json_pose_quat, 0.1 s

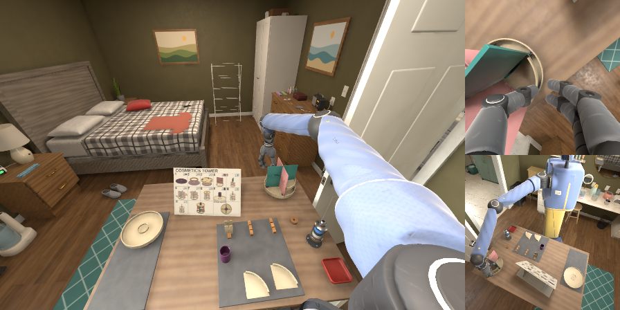R 882 -696 150, -5 -2 -100, 92 39 -5, 14, tips 0 -19 176, 15 18 178, -15 18 177. Head -26 34. Camera 128 -73 914, 75 -35 -57, -43 -90 -2
{"arm": {"position": [0.882, -0.696, 0.150], "rotation": [0.016, -0.552, -0.833, 0.022], "gripper": 0.014, "thumb": [0.000, -0.019, 0.176], "index": [0.015, 0.018, 0.178], "middle": [-0.015, 0.018, 0.177]}, "head": [-0.446, 0.596]}

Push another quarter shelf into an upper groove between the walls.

{"arm": {"position": [0.904, -0.673, 0.187], "rotation": [-0.021, -0.486, -0.873, 0.023], "gripper": 0.015, "thumb": [0.000, -0.020, 0.176], "middle": [-0.015, 0.018, 0.178]}, "head": [-0.445, 0.597]}
